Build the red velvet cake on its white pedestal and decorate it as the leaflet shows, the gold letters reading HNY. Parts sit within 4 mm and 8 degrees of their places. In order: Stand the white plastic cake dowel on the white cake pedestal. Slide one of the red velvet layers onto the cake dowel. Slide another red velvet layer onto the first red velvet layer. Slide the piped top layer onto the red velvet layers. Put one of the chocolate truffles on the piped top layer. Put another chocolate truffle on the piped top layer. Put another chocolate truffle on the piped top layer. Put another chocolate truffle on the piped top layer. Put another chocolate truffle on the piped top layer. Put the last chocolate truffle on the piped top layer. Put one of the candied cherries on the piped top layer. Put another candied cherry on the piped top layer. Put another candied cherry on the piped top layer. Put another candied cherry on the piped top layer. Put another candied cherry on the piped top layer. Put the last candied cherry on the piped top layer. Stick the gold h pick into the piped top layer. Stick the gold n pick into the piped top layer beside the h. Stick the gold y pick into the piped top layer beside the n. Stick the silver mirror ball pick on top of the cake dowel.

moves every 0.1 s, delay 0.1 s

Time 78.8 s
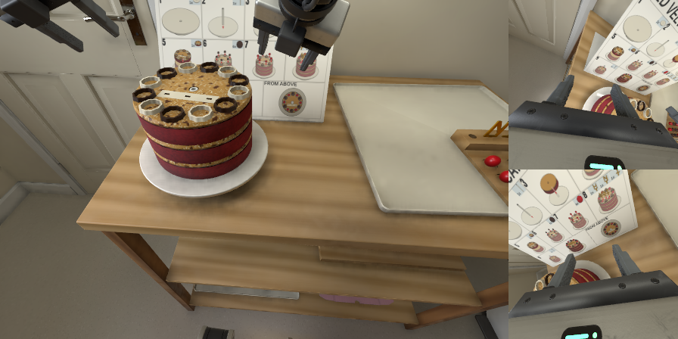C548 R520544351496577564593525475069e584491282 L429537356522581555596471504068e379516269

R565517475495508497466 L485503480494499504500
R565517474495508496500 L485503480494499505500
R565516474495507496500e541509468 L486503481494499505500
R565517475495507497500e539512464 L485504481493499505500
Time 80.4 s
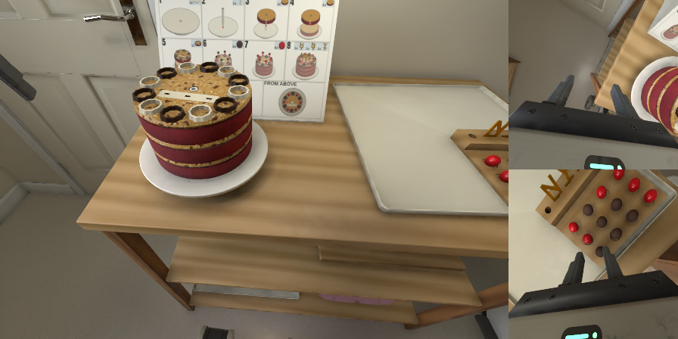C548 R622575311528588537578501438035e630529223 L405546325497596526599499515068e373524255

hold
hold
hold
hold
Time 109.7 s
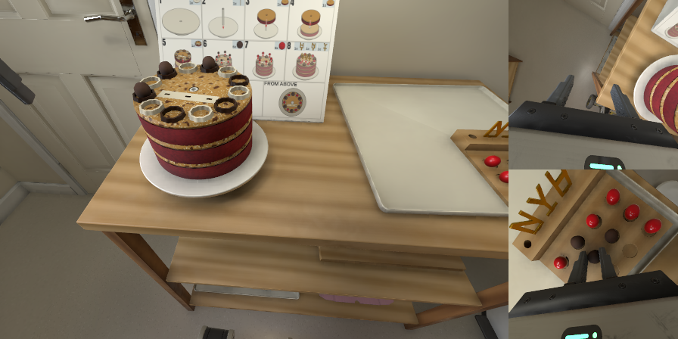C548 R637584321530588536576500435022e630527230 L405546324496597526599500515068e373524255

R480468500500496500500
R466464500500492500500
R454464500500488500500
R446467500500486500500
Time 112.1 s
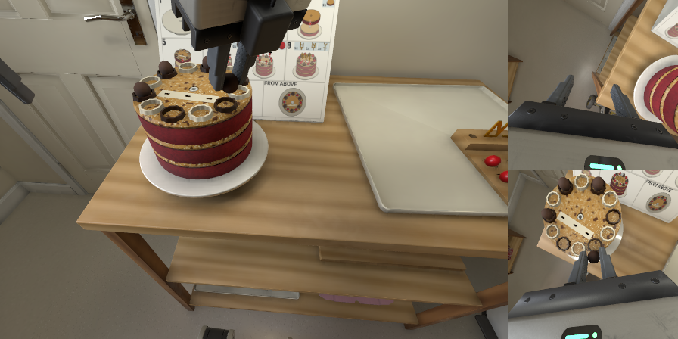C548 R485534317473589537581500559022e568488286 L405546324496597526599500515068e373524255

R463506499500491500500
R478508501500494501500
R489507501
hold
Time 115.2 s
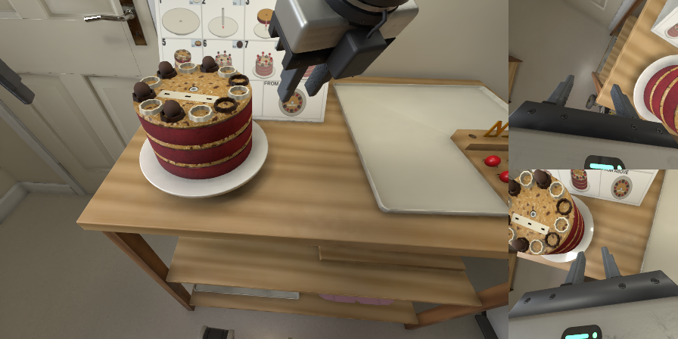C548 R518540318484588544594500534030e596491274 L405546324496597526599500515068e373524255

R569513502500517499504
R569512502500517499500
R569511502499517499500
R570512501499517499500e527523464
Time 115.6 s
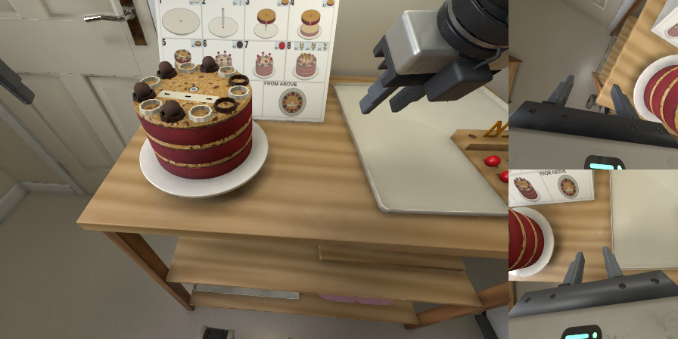C548 R552546319496588547600501506034e618504256 L405546324496597526599500515068e373524255

R570513501500517499500e523523463
R569512501500517499500
R569513502500517499500
R569515502500517499500
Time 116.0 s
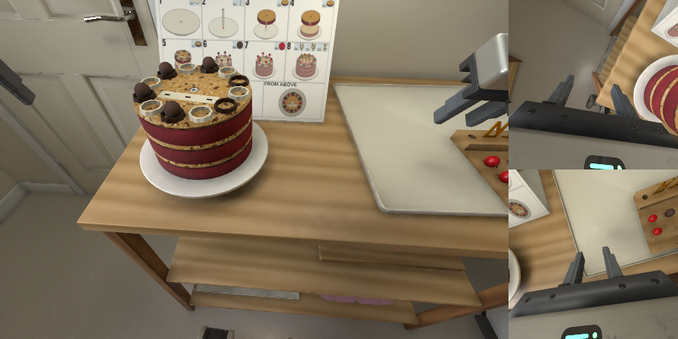C548 R582552320509588546598501480034e627515241 L405547324496597526599500515068e372525255

R569517501500517499500
R568519501500517499500
R567521501500517499500
R567522501500517500500
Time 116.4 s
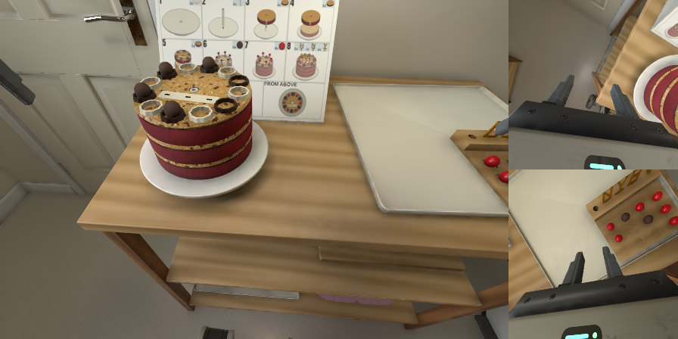C548 R608559320519588543591500459034e629522233 L405547324496597526599500515068e372525255

R566524501500517500500
R562525501500516499500
R556525500500514499500
R542520500500510499500
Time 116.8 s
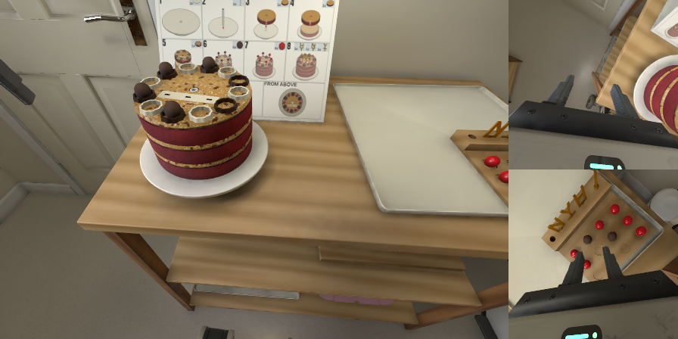C548 R640571320530589535576500435034e630527229 L405547324496597526599500515068e372525254

R527513501501506499500
R513505502
hold
hold
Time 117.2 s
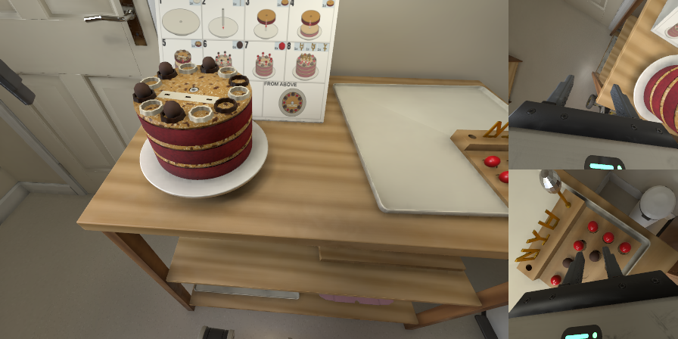C548 R650576320533588533571500429034e630527229 L405547324496597526599500515068e373525254

hold
R499504501
R498510501
R497516501
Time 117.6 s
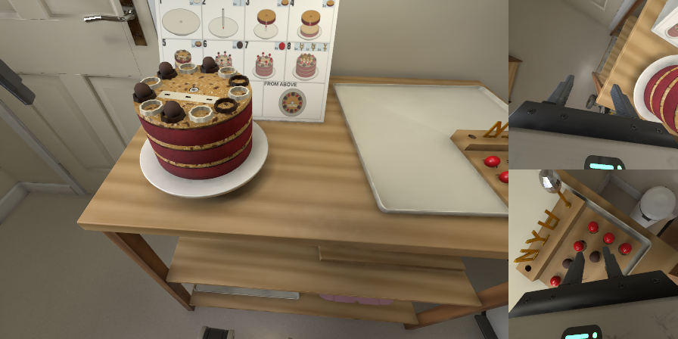C548 R650578320533588534571500430034e630527230 L405547324496597526599500515068e373525255

R497519501
R499516500
R500511500500500500486
R500505500
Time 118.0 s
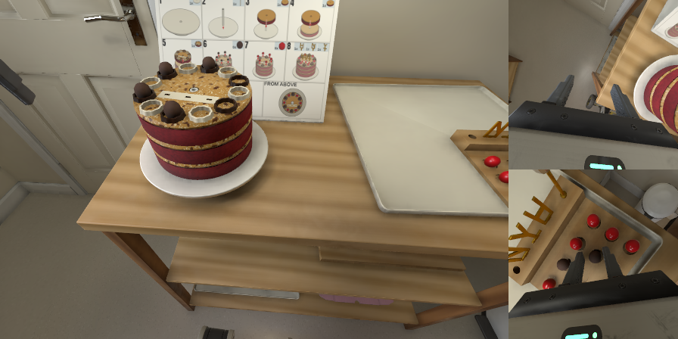C548 R649584320533588534571500430022e630528230 L405547324496597526599500515068e373525255

hold
hold
R500499500
R500494500
R498487500
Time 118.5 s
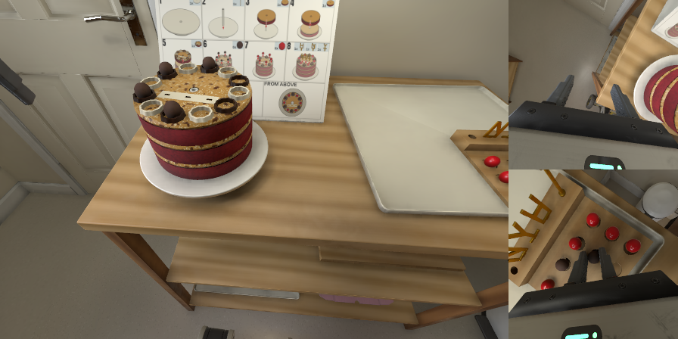C548 R649584320533588534571500430023e630528230 L405547324496597526599500515068e373525254

R488478500500498500500
R475472501500495500500
R459473502500490500500
R445476502499486500500
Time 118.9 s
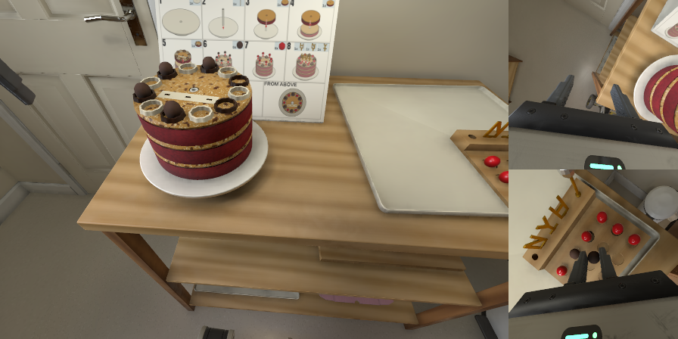C548 R638573321530588537577500436023e630527229 L405547324496597526599500515068e373525255

R437479502499484500500
R434480503500483500500
R434482503500483501500e497488516
R433483502500483501500e496485520
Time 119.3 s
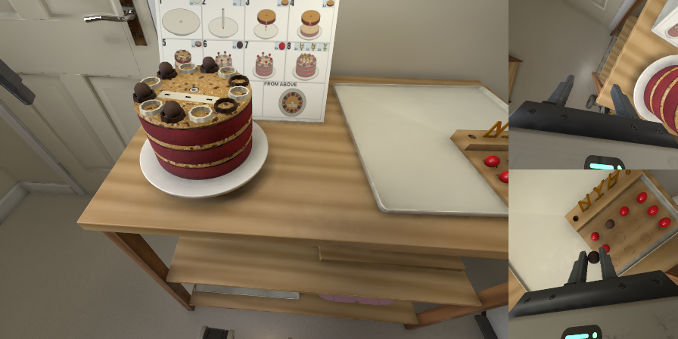C548 R610564322521588543590500457023e629524234 L405547324496597526599500515068e373525255

R432483502500483500500e494483525
R432484502499483500500
R433484502499483501500
R433484501500483501500
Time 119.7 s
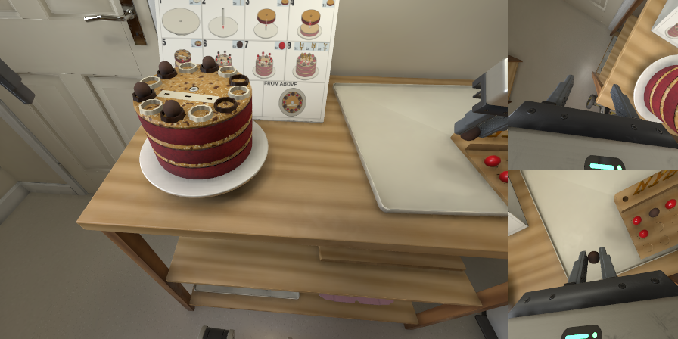C548 R584557322511588546598499478023e627518242 L405546324496597526599500515068e373524255

R433484501500483501500e481477536
R432484501500484501500e476474537
R433484502500484500500
R433483501500483500500
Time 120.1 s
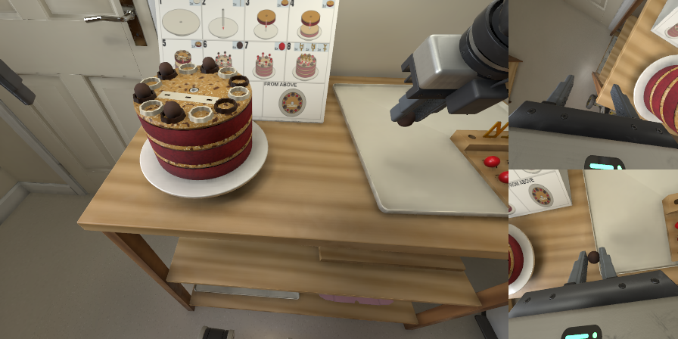C548 R551550323498588547600499506023e615506263 L405547324496597525599500515068e373525255

R434481501500483501500
R435480501500483501500e462480530
R435480501500483500500e458480528
R434480500500483500500e456484526
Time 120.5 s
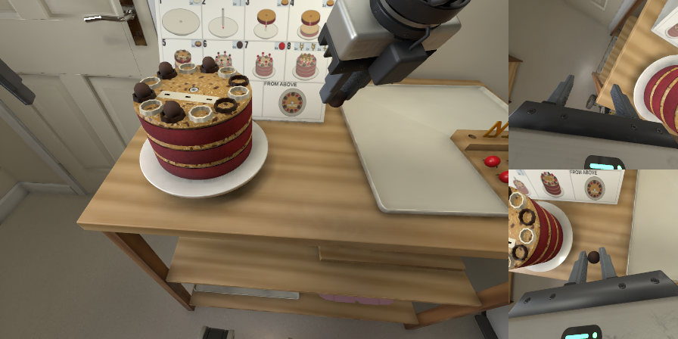C548 R521541323486588544595499531023e598497277 L405547324496597526599500515068e373525255

R436482500500484501500e456489523
R440485500500485501500e457492519
R449493500500487501500e462496515
R460502500501490501500
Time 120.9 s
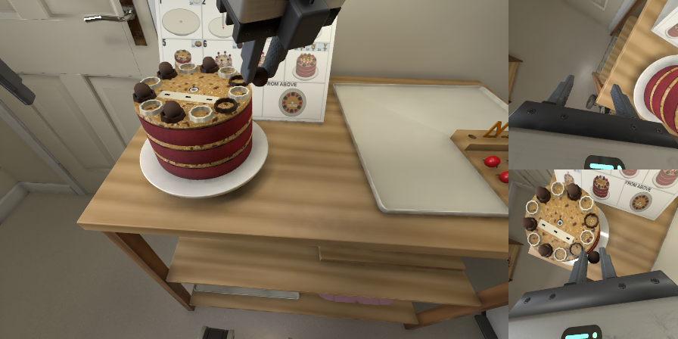C548 R498535323477589540587500550023e583493284 L405547324496597526599500515068e373525255

R476506501501494501500
R488506501
R495504500500499500500
hold
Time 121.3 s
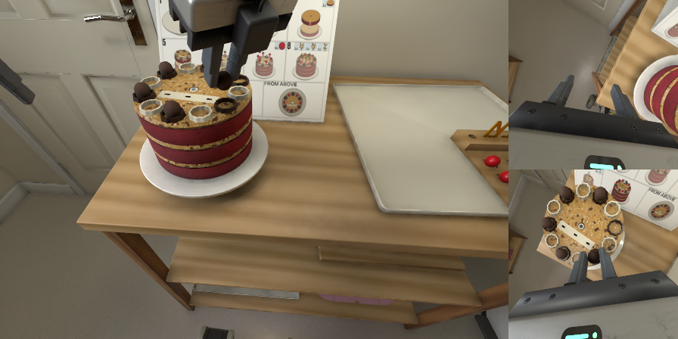C548 R488537323473588539582500557023e573494288 L405546324496597526599500515068e373525255

hold
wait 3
R501500500
hold
hold
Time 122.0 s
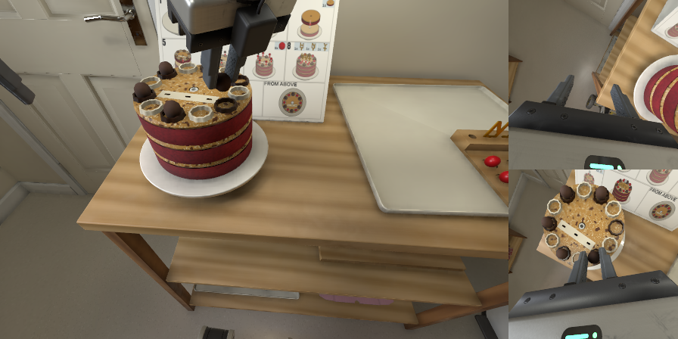C548 R488537323473588539582500557023e573494288 L405546324496597526599500515068e373525255

hold
R500504500
R500509500
R500513500
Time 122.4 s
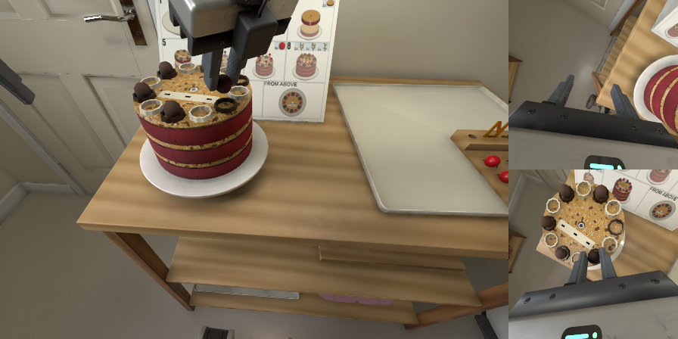C548 R488539323474588539582500557023e574495288 L405546324496597526599500515068e373525255

R500514499
R500511499
R500507500500500500508
R500504500
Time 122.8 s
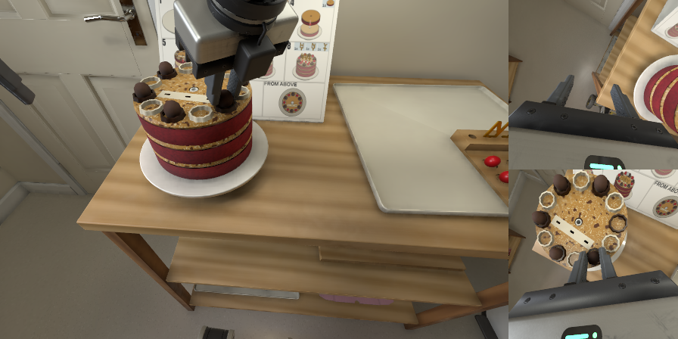C548 R488544323473588539582500557031e574496289 L405546324496597526599500515068e373525255

hold
hold
R500499500
R500493500
R501486500
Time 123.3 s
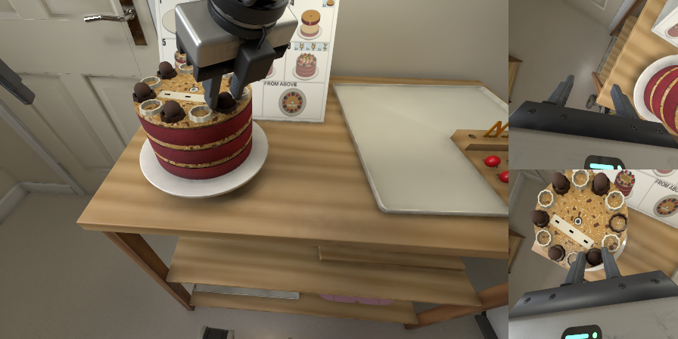C548 R488543323473588539582500557031e574496289 L405546324496597525599500515068e373525255

R506480500500501500500
R513476501500503500500
R527483502500508500500
R541494504500512500500
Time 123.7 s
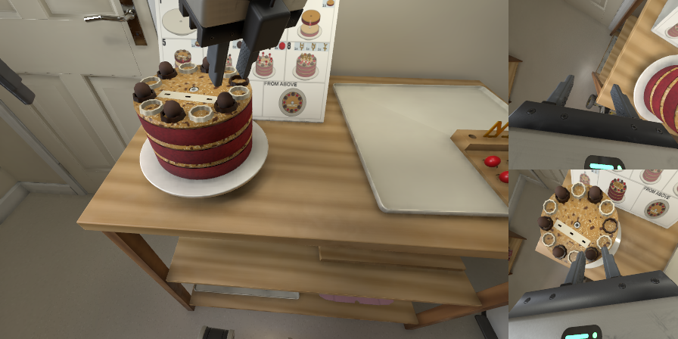C548 R495535323476588540585500552031e578493286 L405546324496597526599500515068e373525255

R554507505500516500500
R562517505500518500500
R566522504500519500500e543510478
R566523504500520500500e541512475
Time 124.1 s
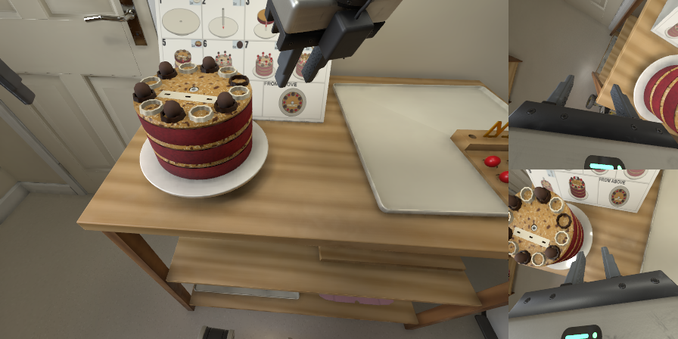C548 R521541325487588545596500528031e596497278 L405547324496597526599500515068e373525254

R566521504500520499500e538515474
R567521504499519499504e535518473
R567520504500519500500e533519471
R567519504500520500500e529519471
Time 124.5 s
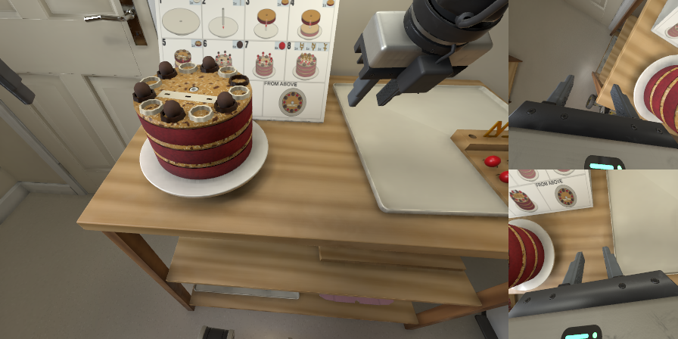C548 R550550327500588547600501498035e613504265 L405546324496597526599500515068e373525255

R568518504500520499500e525519471
R568518503500520499500e521518471
R568518503500520500500
R567517503500520500500
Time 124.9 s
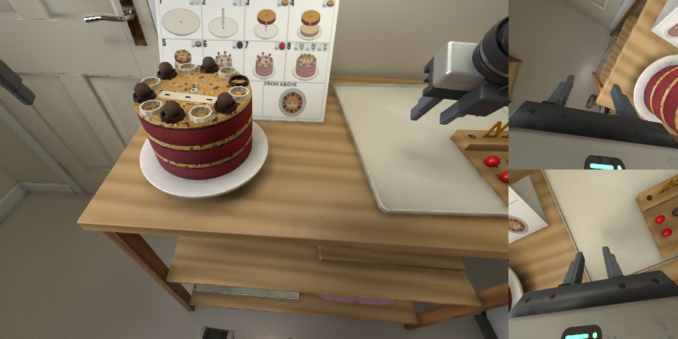C548 R580558329514588545595501468035e623513252 L405547324496597526599500515068e373525255

R567518503499519499500
R567519503500519499500
R567520503500520499500
R566520503500521500500e503506492
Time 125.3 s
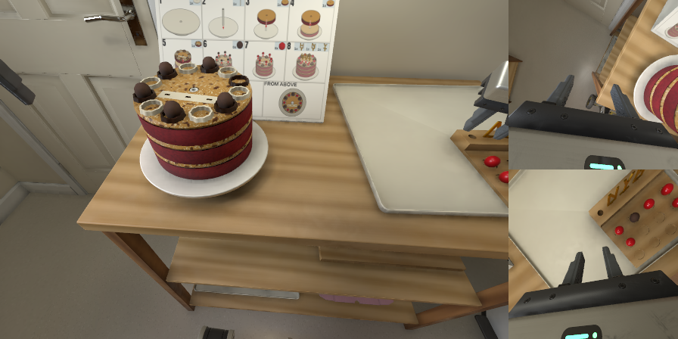C548 R610566330527588538581500442035e627520244 L405547324496597526599500515068e372525255

R563521503500520500500
R557519502501517499500
R543516501501512499500
R527510502500507500500
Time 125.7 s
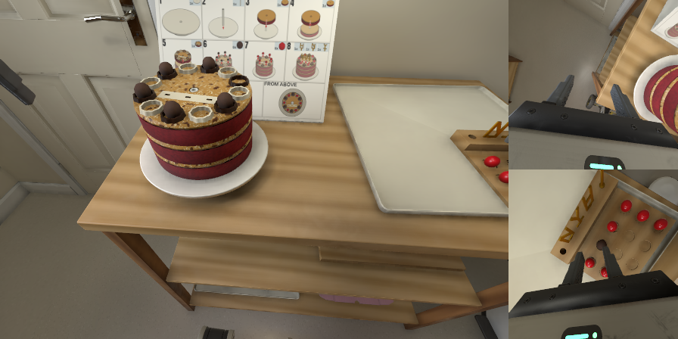C548 R634575330536588530564500423035e627523243 L405547324496597526599500515068e372525254

R512504502
hold
R499499500501500499500
hold
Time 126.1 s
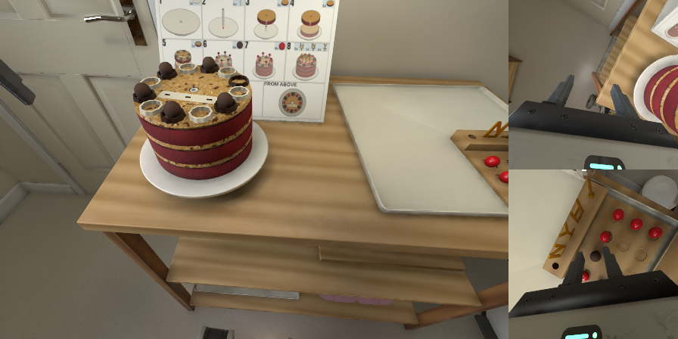C548 R638576331537589529562500422035e627523244 L405547324496597526599500515068e373525255

hold
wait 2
R500504501
R500509501
R500516500
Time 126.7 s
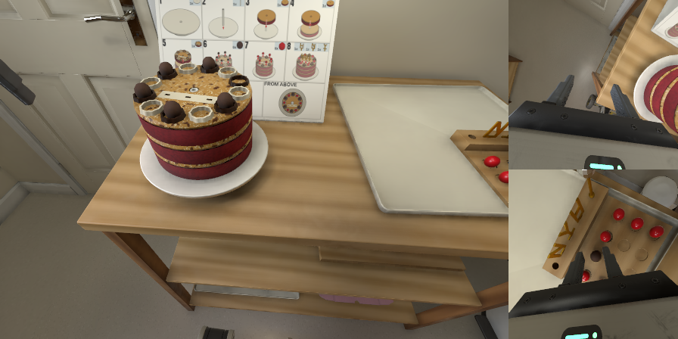C548 R638578331537588529562500422035e627523244 L405547324496597526599500515068e373525255

R499519500
R499516500
R500511500500500500486
hold
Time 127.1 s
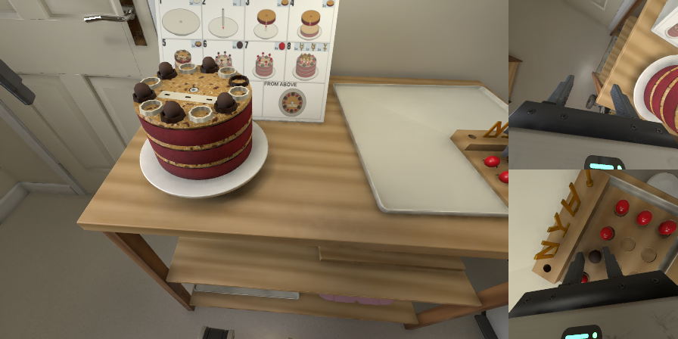C548 R637585331537588529562500422035e627525244 L405547324496597526599500515068e373525255

hold
hold
R500499500
R500494500
R498486500
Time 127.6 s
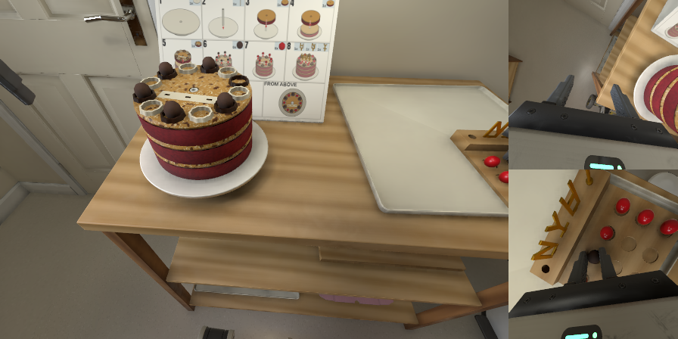C548 R637584331537588529562500421023e627525244 L405547324496597526599500515068e373525255

R488476501500497500500
R476469502500494500500
R461469503500490500500e498489503
R447470505500486500500e496486508
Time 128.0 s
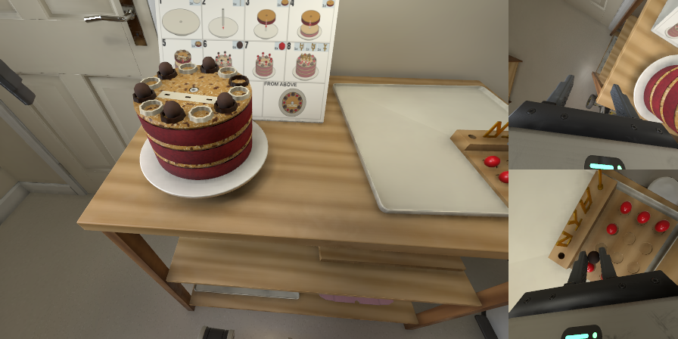C548 R627572332534588533569500427023e627522244 L405547324496597526599500515068e372525255

R440473506499483500500e495487511
R437476506499481500500e493488516
R435478506500481501500e491487519
R434479506500482501500e489484521
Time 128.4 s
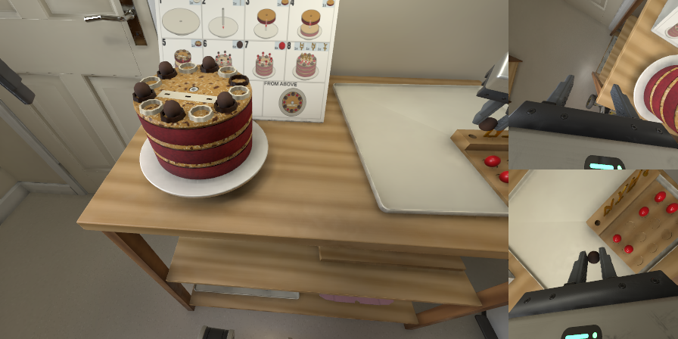C548 R599561334524588541586500449023e624516251 L405546324496597526599500515068e373524255

R434481506500482500500e486483524
R434482506500481500500e483483526
R434484505500481501500e480484527
R433484505500481501500e476484529
